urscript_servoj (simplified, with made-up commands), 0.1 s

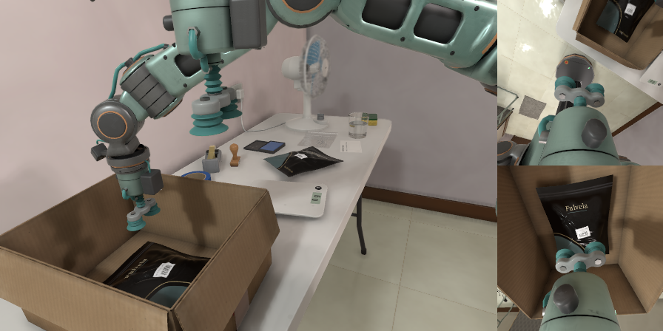R joints 116 -12 0 60 -10 -55 23, 685 -120 175, 0 1 -100, -7 -100 0, 40. L joints 150 6 55 100 52 -55 4, 457 42 405, 0 0 -100, 0 -100 0, 40. Torso joints 721. Camera 362 298 478, 24 -88 -40, -97 -23 -8
right: servoj([2.0236, -0.2067, -0.0008, 1.0467, -0.1686, -0.9629, 0.3957])
right: rq_move(0)
left: servoj([2.6265, 0.1029, 0.9623, 1.7470, 0.9062, -0.9550, 0.0724])
left: rq_move(0)
set_torso([0.721])

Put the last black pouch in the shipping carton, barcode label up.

right: servoj([2.1272, -0.1764, -0.0005, 1.1086, -0.1883, -1.0098, 0.3809])
left: servoj([2.6269, 0.1019, 0.9633, 1.7469, 0.9064, -0.9550, 0.0735])
